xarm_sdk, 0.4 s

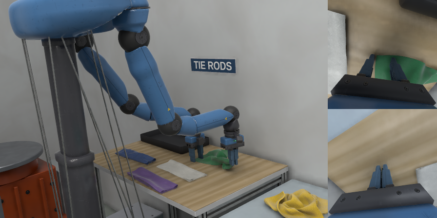R 513 -255 912, 0 0 -100, -96 27 0, 7. L 520 0 873, 2 1 -100, 100 3 2, 45. Base. Camera -686 -1379 1544, 58 78 -22, 79 -61 -9
right.set_servo_cartesian([512.7, -255.1, 912.4, -179.8, 0.1, -105.6])
right.set_gripper_position(67)
left.set_servo_cartesian([519.8, 0.0, 872.9, 178.6, -0.4, 92.0])
left.set_gripper_position(407)
base.move(0.0, 0.0, 0.0)

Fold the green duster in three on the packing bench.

right.set_servo_cartesian([513.0, -255.1, 912.2, -179.8, 0.1, -105.6])
right.set_gripper_position(40)
left.set_servo_cartesian([521.2, 0.6, 870.6, 178.6, -0.1, 92.0])
left.set_gripper_position(317)
base.move(-0.1, 0.0, 0.0)
